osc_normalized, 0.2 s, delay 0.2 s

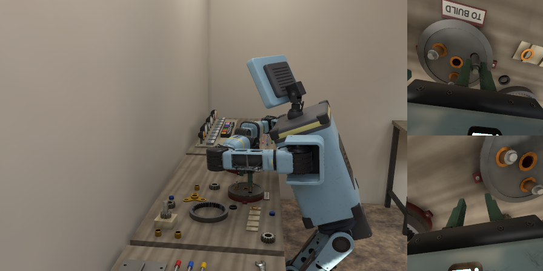R 371 -211 82, 0 0 -100, -2 100 0, 40. L 300 -58 84, -2 -1 -100, -13 99 0, 19. Base. Camera -34 1794 831, 29 -92 -26, -96 -29 -1

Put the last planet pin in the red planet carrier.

[0.000, 0.000, 0.000, 0.000, 0.000, 0.000, 0.28, -0.001, 0.000, -0.029, 0.000, 0.000, 0.000, 1.00, 0.000, 0.000, 0.000]
